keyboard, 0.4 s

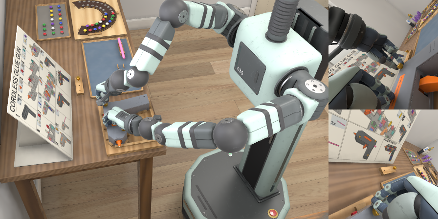R -171 1030 984, 0 100 -1, -62 0 79, 0, tips 22 41 100, 23 46 105, 4 46 105, -8 36 46. L -137 1034 900, -42 86 30, 69 51 -51, 0, tips 11 -40 102, 18 -40 105, 3 -42 105, -11 -42 102. Base. Camera 1096, 3 73 68, 100 -4 0

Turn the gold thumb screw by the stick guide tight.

R> z21 thumb -4 -35 11 index 4 27 7 middle 1 24 6 ring 0 -1 6
